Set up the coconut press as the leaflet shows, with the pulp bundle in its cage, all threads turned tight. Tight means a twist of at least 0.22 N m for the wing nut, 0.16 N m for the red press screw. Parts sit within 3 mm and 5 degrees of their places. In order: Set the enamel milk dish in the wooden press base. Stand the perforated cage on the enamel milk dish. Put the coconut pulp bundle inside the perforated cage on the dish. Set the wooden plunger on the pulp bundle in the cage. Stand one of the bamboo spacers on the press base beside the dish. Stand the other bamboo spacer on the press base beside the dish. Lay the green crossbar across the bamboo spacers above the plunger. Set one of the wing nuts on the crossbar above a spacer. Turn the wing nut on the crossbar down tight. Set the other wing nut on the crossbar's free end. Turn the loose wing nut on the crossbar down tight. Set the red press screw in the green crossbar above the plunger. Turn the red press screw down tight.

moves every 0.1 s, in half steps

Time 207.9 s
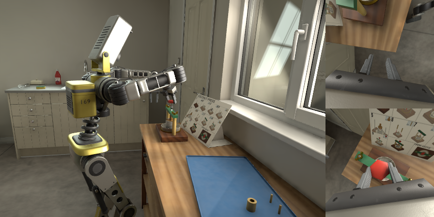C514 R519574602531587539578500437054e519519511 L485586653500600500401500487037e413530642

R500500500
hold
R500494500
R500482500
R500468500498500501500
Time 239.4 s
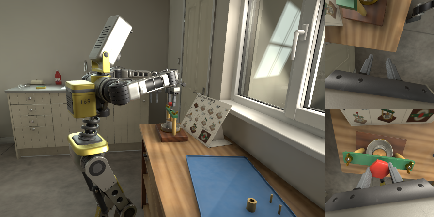C514 R518579601500600500550500413046e508526530 L485586653500600500401500487037e414530642

R500500500500562500500
R500500500500588500500e499492498
R500500500500606500500
R500500500500614500500
R500500500500616500500e498492501
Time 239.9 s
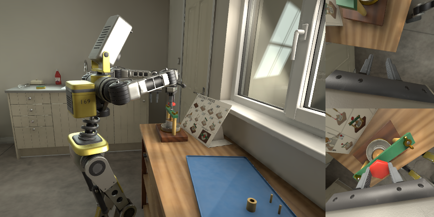C514 R518579601500600500463500407046e508525530 L485586653500600500401500487037e414530642

R501500502499616498500
R501500502499616498500
R500500500500616500500e498492501
R500500500499616498500
R501500502499616498500
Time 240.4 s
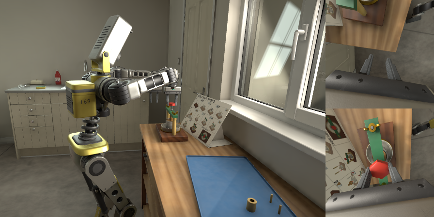C514 R518579601500600500401500488046e508523530 L485586653500600500401500487037e414530642

R501500502500616500500e494488502
R501500502500616500500
R501500502500616500500
R501500502500616500500
R501500502500616500500e494488502
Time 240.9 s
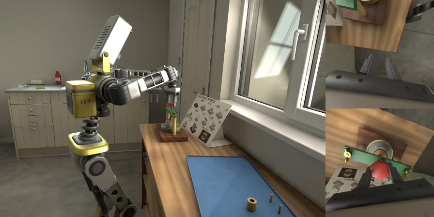C514 R518579601500600500442500582046e507521530 L485586653500600500401500487037e413530642

R501500502500616500500
R501500502500616500500
R501500502500614500500e494492502
R501500502500614500500
R501500502500616500500e492490503
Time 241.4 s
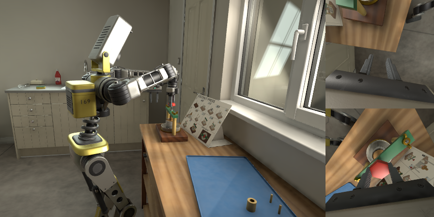C514 R518580601501600500544500590046e506518530 L485586653500600500401500487037e414530642

R500500500500616500500
R500500500500616500500e491486505
R500500500500612500500
R500500500500594500500
R500500500500572500500
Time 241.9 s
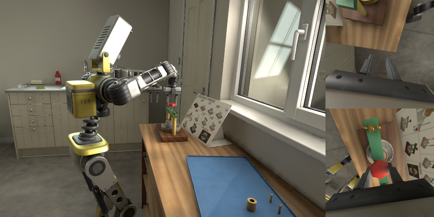C514 R518580601501600500599499515046e504516531 L485586653500600500401500487037e414530642

R500500500500540500500
hold
hold
R500500500500500500518
hold
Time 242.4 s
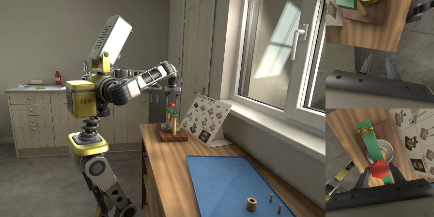C514 R518580601501600500600499504064e504515531 L485586653500600500401500487037e414530642

hold
hold
R500500500500494500500
R500500500500468500500
R500500500500438500500e503504500
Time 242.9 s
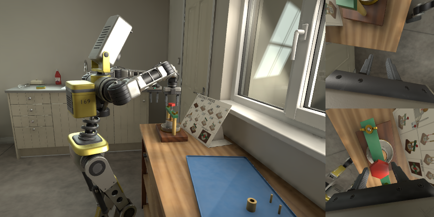C514 R518580601501600500598499520064e504516531 L485586653500600500401500487037e414530642

R500500500498412501500
R500500500498394501500e503508498
R500502500501386502500
R500500500501384502500
R500500500500386500500e504508499
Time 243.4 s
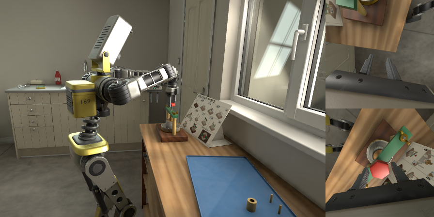C514 R518580601500600500537500593064e506518530 L485586653500600500401500487037e413530642

R501500502500386500500
R500500500500384500500
R502500499500384500500e504508499
R500500500500384500500
R498500501500384500500
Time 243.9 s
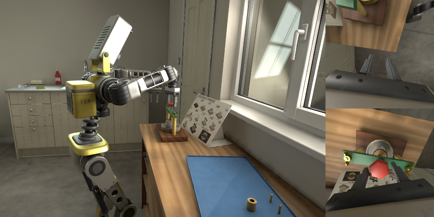C514 R518580601500600500436500577064e507521530 L485586653500600500401500487037e414530642

R500500500500384500500e504508499
R502500499500386500500
R500500500500386500500e502504499
R500502500500384500500
R500500500500384500500
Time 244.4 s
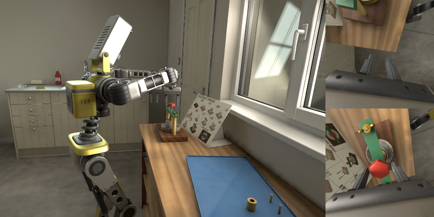C514 R518580601500600500402501480064e508523530 L485586653500600500401500487037e413530642

R500500500500384500500e501504502
R500500500500384500500
R500498500500384500500
R500500500500384500500
R500500500500386500500e500502500
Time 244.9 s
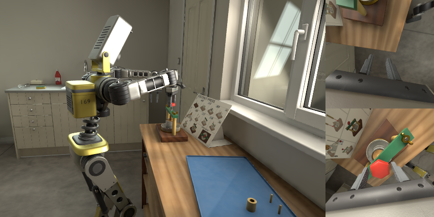C514 R518580601500600500461500408064e509525530 L485586653500600500401500487037e413530642

R500500500500386500500
R500500500500388500500
R500502500500406500500
R500500500500430500500e500498500
R500498500500460500500
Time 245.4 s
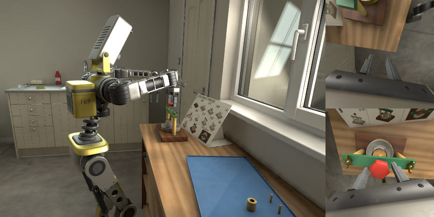C514 R518580601500600500551500414064e509526530 L485586653500600500401500487037e414530642

hold
hold
hold
R500500500500500500460
R500500500500500500460
R500500500500500500460
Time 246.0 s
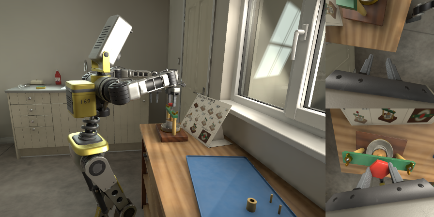C514 R518580601500600500553500415046e509526530 L485586653500600500401500487037e414530642

R500500500500500500490
R500500500500506500490
R500500500500532500490
R500502500500564500500
R500502500500592500500
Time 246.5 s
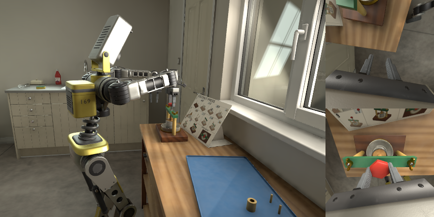C514 R518580601500600500532500405046e509526530 L485586653500600500401500487037e414530642

R500502500500610500500e499492498
R500502500500618500500
R500502500500620500500
R500502500500620500500e498494504
R498502501500618500500
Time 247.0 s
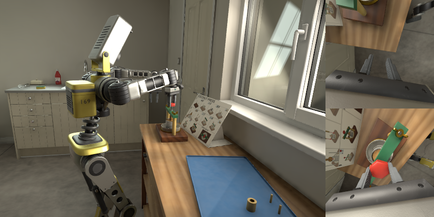C514 R518580601500600500432500427046e508524529 L485586653500600500401500487037e413530642

R500502503500618500500e494488502
R501502502500620500500
R501502502500620500500
R501502502500620500500
R501502502500620500500e495490504
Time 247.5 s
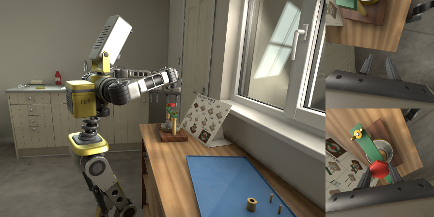C514 R518580601500600500401500517046e508523530 L485586653500600500401500487037e413530642

R501502502500620500500
R501502502500620500500
R501502502500620500500e494490502
R501502502500620500500
R501502502500620500500
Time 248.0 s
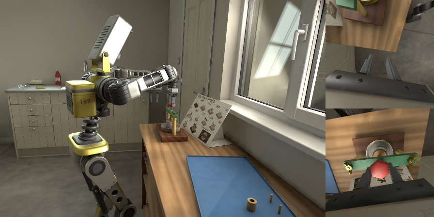C514 R518580601501600500471500596046e507520530 L485586653500600500401500487037e414530642

R501502502500620500500e492490503
R501502502500620500500
R501502502500620500500
R500502500500616500500e494490502
R500502500500596500500
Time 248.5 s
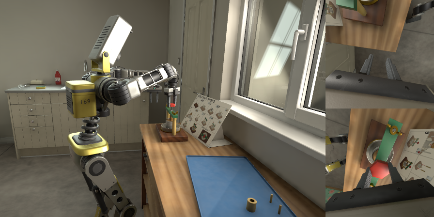C514 R518581601501600500579500561046e505517531 L485586653500600500401500487037e414530642

R500502500500574500500
R500502500500542500500
R500502500500516500500
hold
hold
R500500500500508500514
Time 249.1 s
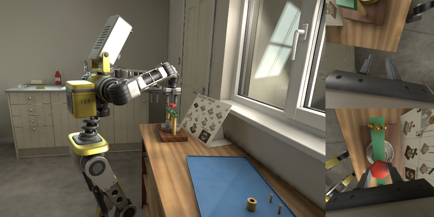C514 R518581601501600500594499534046e505517531 L485586653500600500401500487037e413530642

hold
hold
hold
R500494500
R500482500
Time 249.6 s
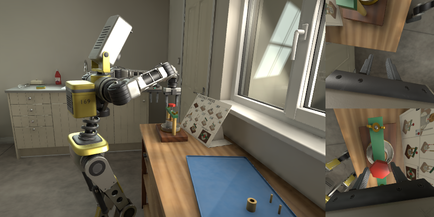C514 R518580601501600500595500531060e505517531 L485586653500600500401500487037e414530642

R500464500
R499450496e492474496
R489444480e498458478
R476444457e513444452
R465450433e521434427
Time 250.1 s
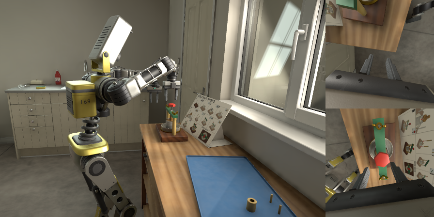C514 R516569599501600500595499531060e505508525 L485586653500600500401500487037e413530642

R457460417e521436414
R456468415e514446418
R461476429
R470484447
R480490465
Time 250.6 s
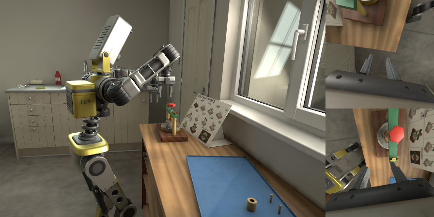C514 R505560578501600500595499531060e508495506 L485586653500600500401500487037e414530642

R489494480
R497496492
hold
R500500500
hold
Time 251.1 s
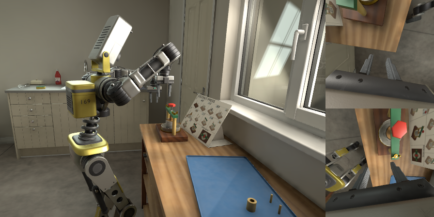C514 R504559575501600500595499531060e508494504 L485586653500600500401500487037e413530642

hold
hold
hold
hold
hold
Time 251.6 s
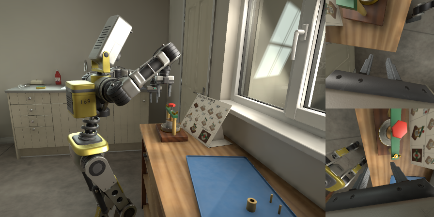C514 R504559575501600500595500531060e508494504 L485586653500600500401500487037e413530642

done
